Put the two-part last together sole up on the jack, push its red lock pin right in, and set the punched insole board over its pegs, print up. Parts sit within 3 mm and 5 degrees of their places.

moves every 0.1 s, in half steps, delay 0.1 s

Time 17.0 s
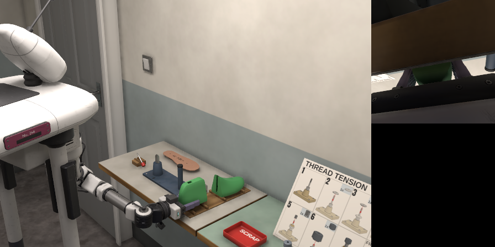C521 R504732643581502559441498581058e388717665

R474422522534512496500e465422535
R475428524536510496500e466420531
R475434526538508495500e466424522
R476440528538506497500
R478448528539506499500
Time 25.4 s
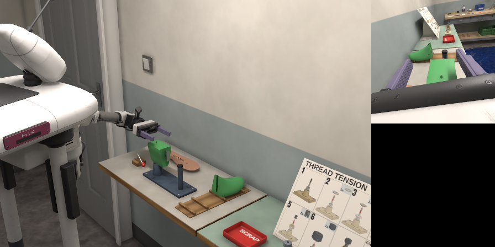C521 R472695708572513432433489427088e382658678

R549500480507476529500e479440482
R548500478505474530500e484446483
R548502478503474528500e488454484
R552502477503474528500e495460487
R554502477503474528500e501462487
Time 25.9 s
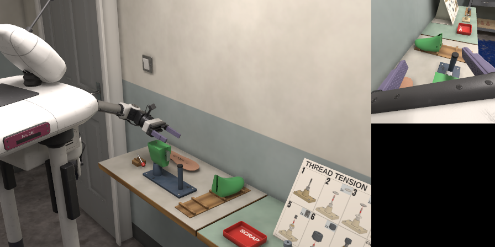C521 R485695702579536451456478413110e377642673

R554504475503474528500e509460488
R553506473502474526500e520458487
R555508473504472526500e532454486
R555510473502472526500e543448484
R555510471502472526500e559442480
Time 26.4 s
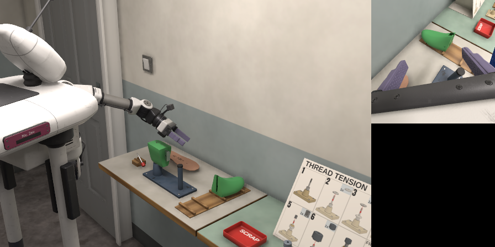C521 R500697695577557472486473405110e381631670

R556514468502472526500e563450481
R556516466502472526500e559472488
R555518464502472526500e556488495
R555520464504470526500e561496498
R555522464506470525500e571498496
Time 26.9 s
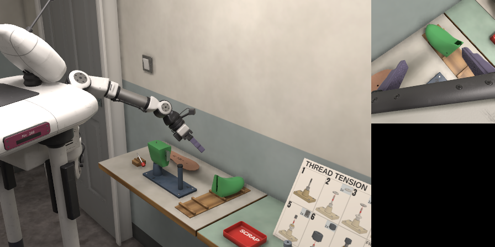C521 R515700686565575492517475404110e397622667

R555524462506470523500e580500491
R553528463506470523500e587500486
R550530461508468525500e594502480
R550532457510470524500e595510477
R544532459511474520500e587524484
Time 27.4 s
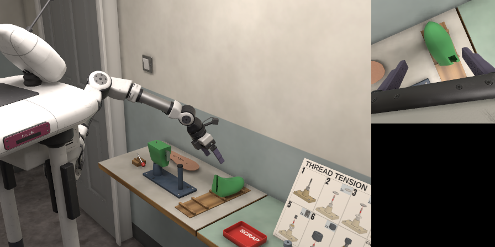C521 R529707676547588512546488412110e419622664

R535530465510478516500e571534489
R520516479506486509500e544524494
R506506492503494503500
R500500500
hold
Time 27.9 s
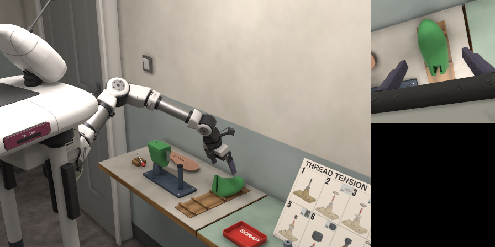C521 R537713668533591525561500420110e434628661

hold
R500500500
R500500500
R500502500
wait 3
R500518502489500513500e512542516
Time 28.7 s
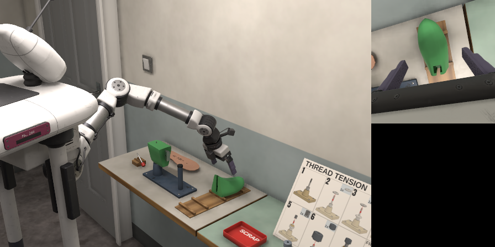C521 R537713668533591525561500420110e434628661

R502536501479500525500e527586527
R500546502476500530500e540596519
R500544502477500532500
R500540502477500532500
R500540500476500530500
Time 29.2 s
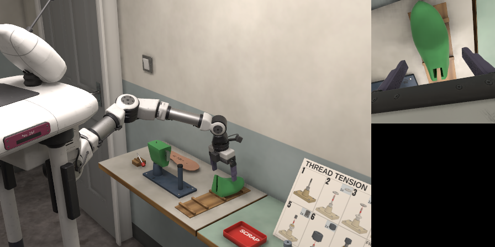C521 R537722669510599508561500421110e442645664

R500540502478500528500
R500540502479500525500
R500540500486500520500
R500544500493500512500
R500544500497500505500
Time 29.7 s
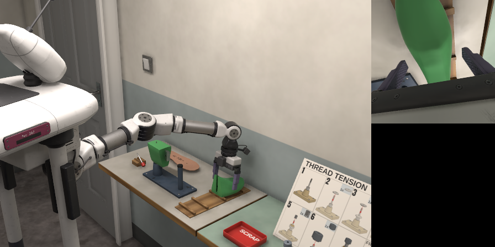C521 R537733669487599490561500421110e457661655

R500540500499500502500
R500524502
hold
hold
R500498500502500500460
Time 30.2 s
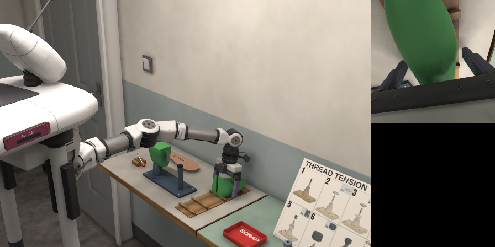C521 R537740669485598489561500420110e461667652

R500500500502500500460
R500500500500500500460
hold
R500502500500500500464
hold
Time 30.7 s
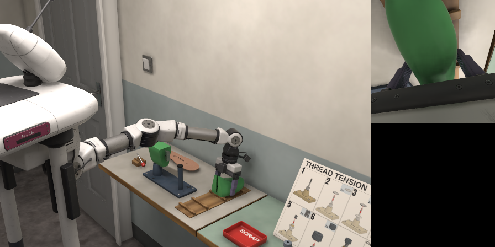C521 R537740669485598489561501420086e460666653

hold
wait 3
R495482495512496491500
R486464491523494482500
R479456489528492479500
R478462487527490477500
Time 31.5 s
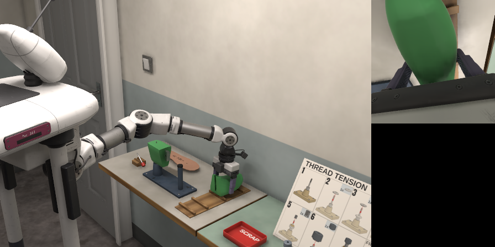C521 R535736668494600500563504423086e454659658

R480472486527490477500
R481480488528490479500
R478482487528492479500
R478482487528492479500e465466508
R479480489528490479500e465492517
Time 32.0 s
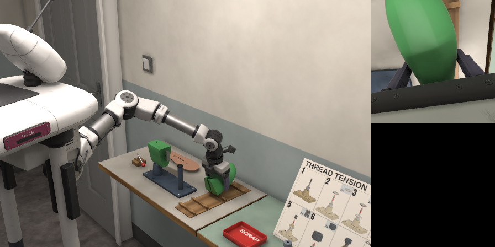C521 R530730665513595527571510430086e441641663

R479482489528490479500e470508520
R479482489530490479500e477506514
R478484487530490479500e487502507
R476488487530492479500e492514508
R474492488530492479500e499520506
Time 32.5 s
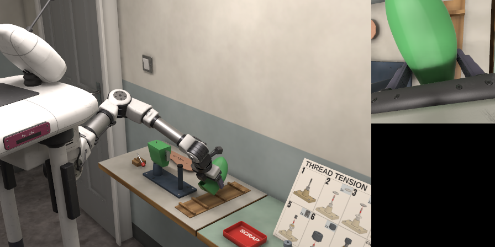C521 R524726661528581552579511440086e434641667

R474496488527490477500
R474498486527490477500
R472498486530490479500
R472498486530490479500
R472498484530490479500e542508480
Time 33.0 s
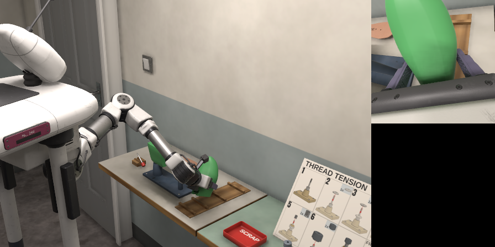C521 R517725658538557573586508449086e436645667

R472498484530490479500e549508474
R474498484530490479500
R478504485528490481500
R485510487525492484500
R491514488521494485500e545532473
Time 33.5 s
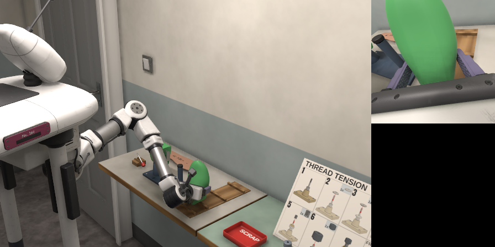C521 R510726654540528588591502458086e448651661

R494516493514496490500e539518472
R497516497507498496500e526510479
Re514502489
hold
R500500500
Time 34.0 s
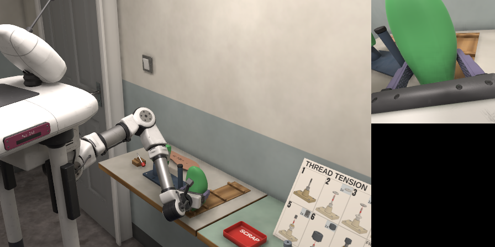C521 R509729653539517591592500461086e456656656

hold
R500500500500500500524
hold
hold
hold
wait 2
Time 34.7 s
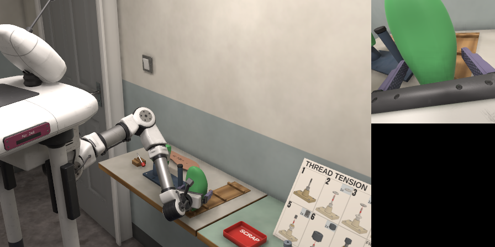C521 R509729653539517591592500461110e456656656

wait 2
R500484500485500506500
R498466499470500511500
R498458499464500515500e442432526
R498462499464500515500
R500464498462502515500
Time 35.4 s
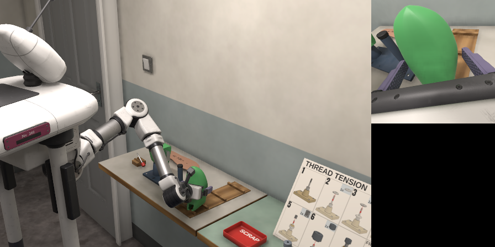C521 R509723652537535586592500461110e448646660

R500468498462502515500e429474531
R500476500464500515500e433504537
R500486502464500515500
R500494502462500515500
R500494502464500515500
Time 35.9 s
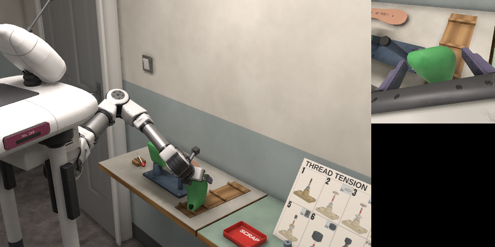C521 R509716652530566569592500460110e431641668

R500496502464500515500
R502496501464500515500
R500496502462500515500
R500494500462500515500
R500494500464500515500
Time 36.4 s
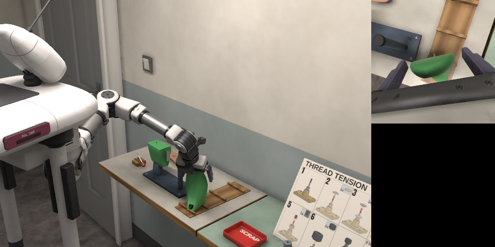C521 R509715653518589542592500460110e422643672

R500494500464500515500
R500498500464500515500
R500502500464500515500
R500508502464500515500e509520502
R500512502462500515500
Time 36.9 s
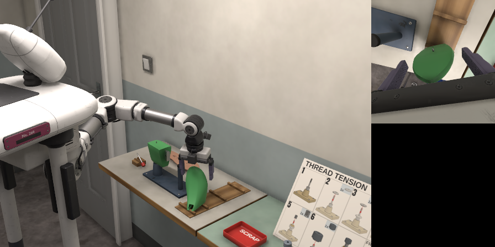C521 R509714653504599511592500460110e420650674

R500512502462500515500
R500514502465500517500
R503514503465500517500
R501512504464500515500
R501510504464500515500
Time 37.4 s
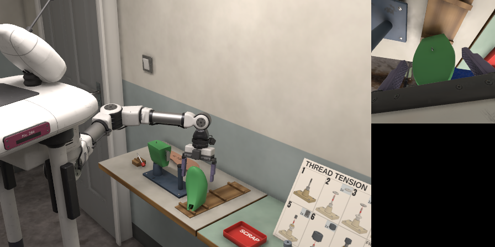C521 R509717653489597477592501460110e425659674

R500510502464500515500
R502510501464500515500
R501510504464500515500
R501510504464500515500
R501508504466500514500e546526479
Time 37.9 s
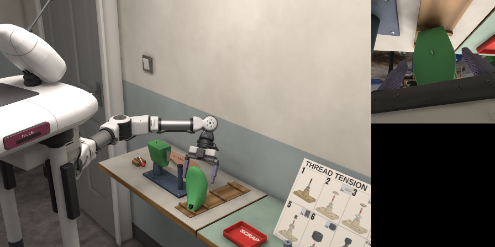C521 R509720654477581446592500460110e434670671

R501504504480500509500
hold
R500500500
hold
R500502498
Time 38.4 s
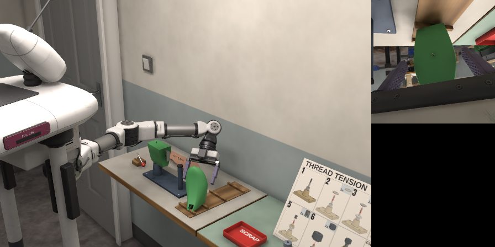C521 R509721655472570434592500461110e440673668

R496512491
R494526483
R493532479
R493532479
R491530481
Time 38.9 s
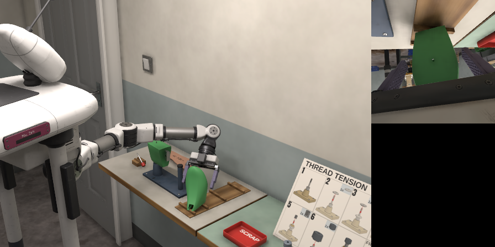C521 R508725652472570434592500461110e438676669

R492528483
R495518489
hold
R500500500
R500500500502500500460
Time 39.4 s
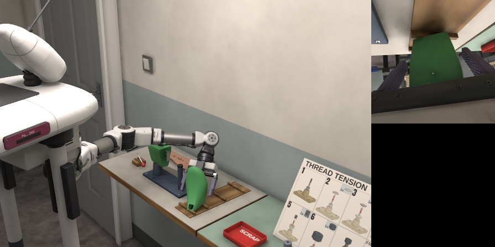C521 R507731648472570434592500460110e436679670

R500500500502500500460
R500500500500500500460
hold
R500500500500500500460
hold
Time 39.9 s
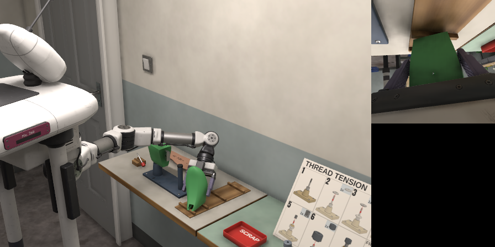C521 R507731648472570435592500461087e435678670

hold
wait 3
R498476500502500501500
R499452502506500501500
R498448511516498498500
R498458517524496496500
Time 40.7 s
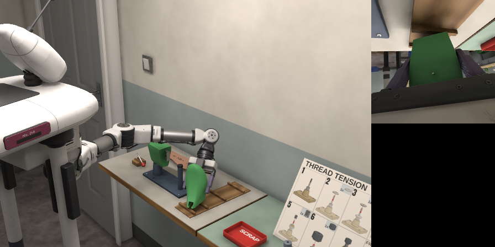C521 R507727648472572437592501461087e435675670

R499466521530496495500
R500472525534494496500
R498474527536492496500
R498472525538492495500
R498472525538492495500
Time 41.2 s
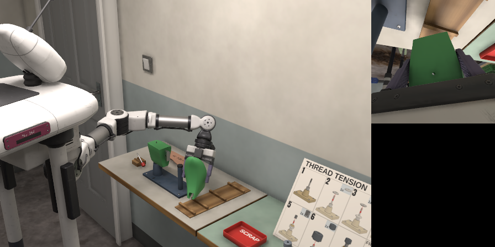C521 R506718654478588459594508467087e429662673

R500472527536492496500
R500472527536490496500
R498472527536488496500
R498472527536490496500
R498470527536490496500
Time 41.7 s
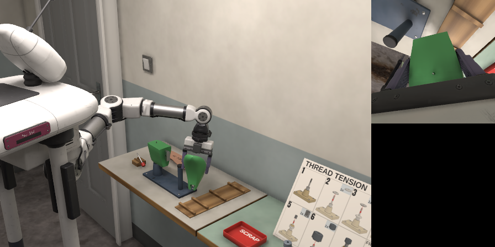C521 R506711661485598490597513479087e425647672

R498470527536488496500
R498470527536488496500e497462488
R498468527536490496500e499482494
R498468527536490496500e501490496
R498468527536490496500e503486493
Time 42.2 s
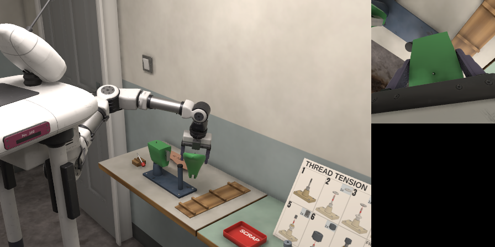C521 R506704669489597523599513494087e424637669

R498466527538492495500e503490495
R498466525538492495500e504488493
R498468525537492493500
R496466526538494495500
R495464524536494496500e508482490
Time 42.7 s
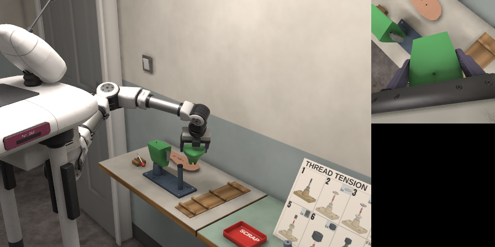C521 R505695676491584554600507506087e424633667

R495462524536496496500e506500499
R497466521535496494500
R497478513524498496500
hold
hold
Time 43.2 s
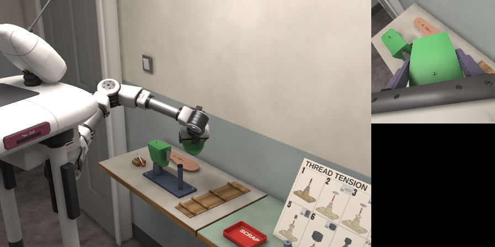C521 R505687682492564576599500510087e426630666

hold
R479498505498484499500
R459498510495468497500
R449498512493460497500
R449498510494460499500
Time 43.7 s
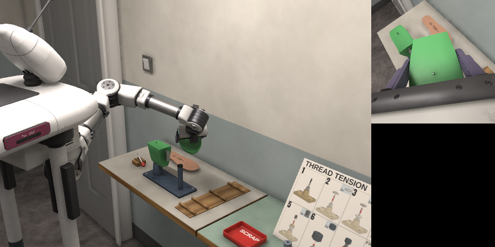C521 R499687683482566573597499525087e425630666

R451498510495462497500
R451496510495462497500
R453496509493464497500
R457498510496470499500
R466502514498480500500
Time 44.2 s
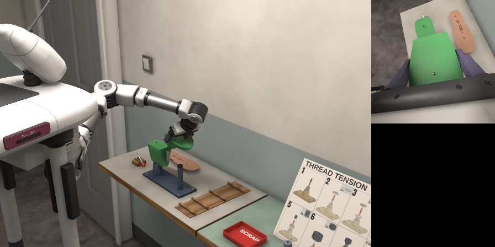C521 R486687686460570559582499557087e422632668

R477504516498490500500
R485506514
R490510511
R495514505
R499516502
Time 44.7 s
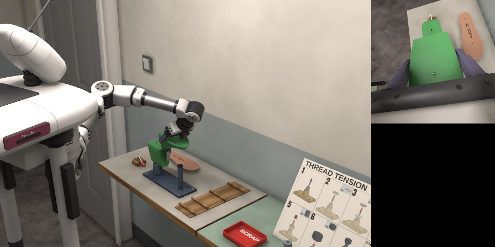C521 R481689690456571556578500562087e418633669

R500520500
R500526500
R500532500
R500538500e507510503
R500542500e510500498
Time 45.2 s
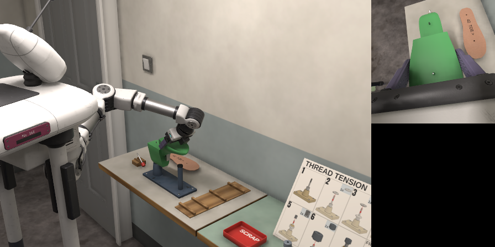C521 R481696690456571555578500562087e419636671

R498542500e510502498
R498538500e507512503
R498534500e505516505
R500526500
R500518500
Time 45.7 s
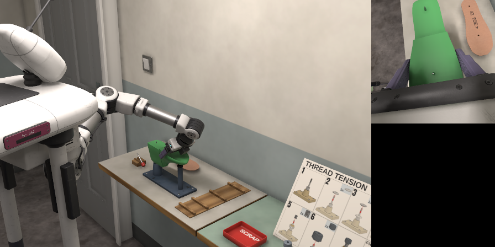C521 R480707690456571555578500562087e421639671

hold
hold
R500504500500500500523
hold
hold
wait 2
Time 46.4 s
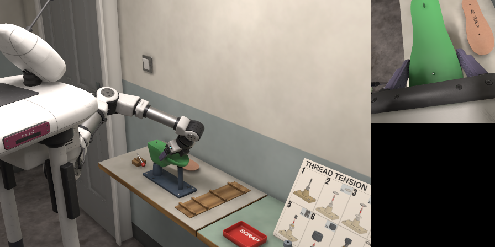C521 R480709690456571556578500562098e421640671

hold
hold
hold
R506470492
R509444486
R497438480498498499500
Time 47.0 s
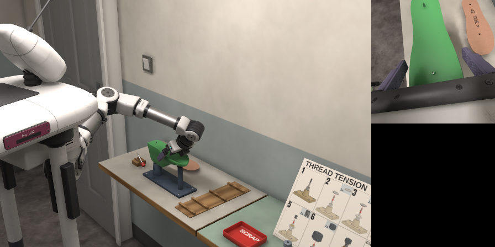C521 R481707690456571556578500562110e422639671

R477450483495498495500
R445470493490496492500
R418490503487496489460
R408500520485496487460
R409504534482498486460
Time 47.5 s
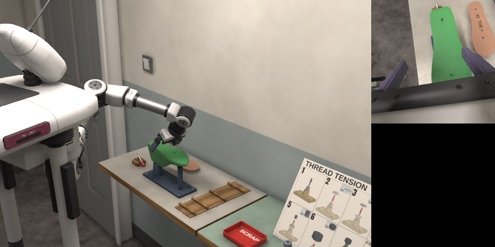C521 R471696687459576550577499564110e408632671

R415510549482500486500
R421516558482500486460
R430522568482500484460
R441530574479500482460
R455540579479502482470
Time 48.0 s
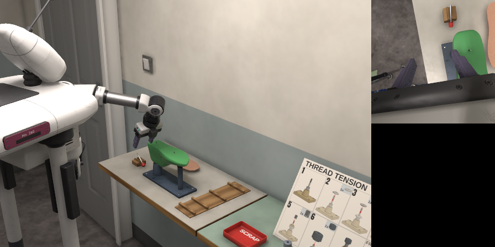C521 R449699700470588536577500564064e378634671

R467550578480504484500
R484558578480504484500
R497564575482502484500
R512570569482504484500
R521572561484504485500
